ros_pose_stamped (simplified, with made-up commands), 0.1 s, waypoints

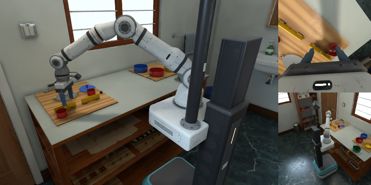R 463 525 90, 0 -1 -100, -75 66 -1, 74. Base. Camera -453 713 541, 72 -54 -43, -60 -80 -1
pose: {position: {x: 0.4631, y: 0.5250, z: 0.0900}, orientation: {x: 0.412, y: -0.911, z: 0.004, w: 0.000}}
gripper: {position: 0.0740}
base: {forward: 0.0000, left: 0.0000, turn_left: 0.000}

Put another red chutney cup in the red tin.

pose: {position: {x: 0.4579, y: 0.5538, z: 0.0847}, orientation: {x: 0.420, y: -0.907, z: 0.000, w: 0.000}}
base: {forward: 0.0004, left: 0.0000, turn_left: 0.000}
